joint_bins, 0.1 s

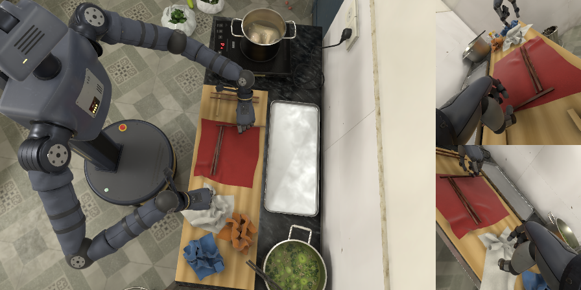R joints 24 53 -33 116 45 -66 21, 502 -237 852, 0 0 -100, 93 38 0, 28, tips 15 16 124, 15 77 125, 7 43 74, -10 41 66, -22 39 60. L joints 50 22 -49 59 85 -66 -64, 613 102 783, 2 -9 -100, -18 98 -9, 8, tips 17 -31 106, 18 -63 108, 7 -44 74, -10 -41 66, -22 -39 59. Torso joints 681. Base. Camera 577 -389 2007, -4 30 -95, 99 14 1

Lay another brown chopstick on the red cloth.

128 128 128 128 128 128 128 75 128 128 128 128 128 128 128 128 128 128 128 128 128 128 128 130 126 128 122 130 125 121 21 128 128 128 128 128 128 128 128 128 128 128 128 128 128 128 128 128 128 128
